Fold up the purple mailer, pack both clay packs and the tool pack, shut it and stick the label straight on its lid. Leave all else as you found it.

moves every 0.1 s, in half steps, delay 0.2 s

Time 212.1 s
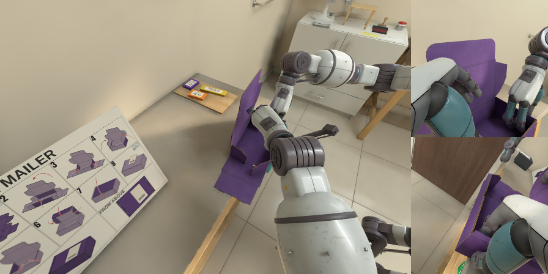C548 R581642398500600500449500414005t521549651i530574654m505576654e700608439 L559610363532578553556529423081t521493653i530391655m506393655e571611207

L504496547486526522500t500494500i500507500m500505500
L508506547495528522500t500496500i500504500m500505500
L511514548501528522500t500494500i500505500m500505500
L511516548504528523500t500497500i500505500m500505500
L512516550504528523500t500494500i500505500m500505500
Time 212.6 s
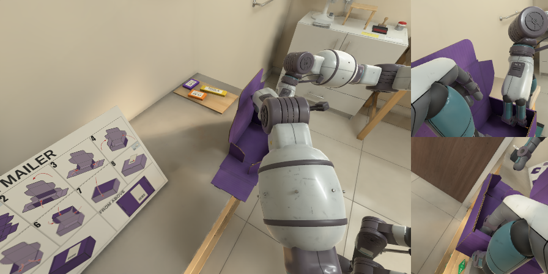C548 R582642399500600500444500417003t522551650i530574654m505575654e702608440 L560609376525591532528525407064t521485653i530400655m506401655e561606227

L512516550504528523500t500496500i500505500m500505500
L514520549506528522500t500494500i500506500m500505500
L514522551506528522500i500506500m500505500
Rt504519492m501490496 L519532560504524518500t500494500i500506500m500505500
L525546570502518514500i500506500m500505500
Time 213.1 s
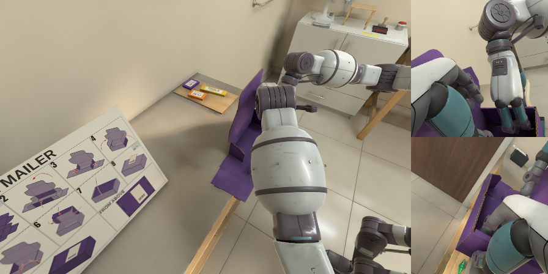C548 R583642399500600500444500417003t522551650i530574654m505575654e702608440 L562613388515594529499530405051t521479653i529407655m506408655e559607241

L523544560502512510500t500496500m500504500
L513522529t500495500
L502504505501500502500t500499500i500502500
Lt500495499i500504499m500502499
Lt500498500i501500500m500500499
